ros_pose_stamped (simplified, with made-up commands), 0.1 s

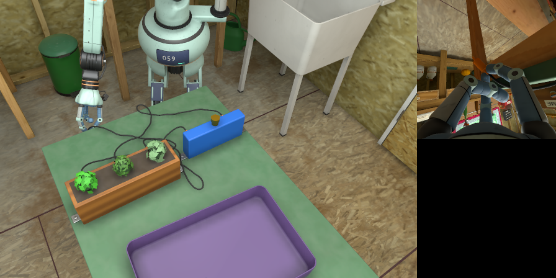R 466 -300 770, 61 -12 -78, 68 59 44, 16, tips 0 29 102, 9 2 145, -10 3 145. Base. Camera 1308 81 1723, -64 5 -77, 3 100 4
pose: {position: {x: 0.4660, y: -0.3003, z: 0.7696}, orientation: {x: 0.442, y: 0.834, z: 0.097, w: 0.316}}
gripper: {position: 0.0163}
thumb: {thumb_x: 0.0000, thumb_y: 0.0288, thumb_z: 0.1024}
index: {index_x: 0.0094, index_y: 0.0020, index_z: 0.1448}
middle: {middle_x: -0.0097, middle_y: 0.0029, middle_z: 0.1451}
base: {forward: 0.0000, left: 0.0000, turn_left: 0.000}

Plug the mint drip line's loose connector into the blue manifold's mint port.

gripper: {position: 0.0143}
thumb: {thumb_x: 0.0000, thumb_y: 0.0286, thumb_z: 0.1024}
index: {index_x: -0.0086, index_y: -0.0030, index_z: 0.1338}
middle: {middle_x: 0.0069, middle_y: -0.0033, middle_z: 0.1353}
base: {forward: 0.0001, left: 0.0001, turn_left: 0.000}
